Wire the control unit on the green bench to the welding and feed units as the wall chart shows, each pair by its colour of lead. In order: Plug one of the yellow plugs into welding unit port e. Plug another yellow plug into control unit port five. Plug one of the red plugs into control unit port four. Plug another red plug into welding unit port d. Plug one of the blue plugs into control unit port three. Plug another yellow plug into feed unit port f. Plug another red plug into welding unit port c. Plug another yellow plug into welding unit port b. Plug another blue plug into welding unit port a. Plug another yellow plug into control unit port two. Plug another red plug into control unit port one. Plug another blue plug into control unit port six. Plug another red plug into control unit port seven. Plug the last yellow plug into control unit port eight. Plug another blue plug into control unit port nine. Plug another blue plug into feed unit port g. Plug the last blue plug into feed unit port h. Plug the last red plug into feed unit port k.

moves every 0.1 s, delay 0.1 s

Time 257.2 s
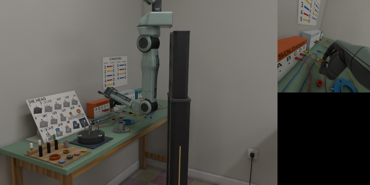C510 R444620760486587547553467578000t522541629i525567631m508553576r486552567e509592663

R477525509
R483520507500500500500
R489514505500500500500
R495506503
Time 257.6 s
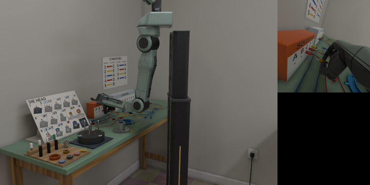C510 R434631764490588547554465576000t522541629i525567631m508553576r486552567e500591668

hold
hold
hold
hold
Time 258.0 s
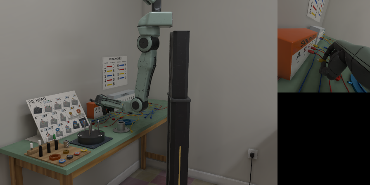C510 R434631764490588547554465577000t522541629i525567631m508553576r486552567e500591668

hold
R491502505500500501500
R482504510501501502500
R479502512
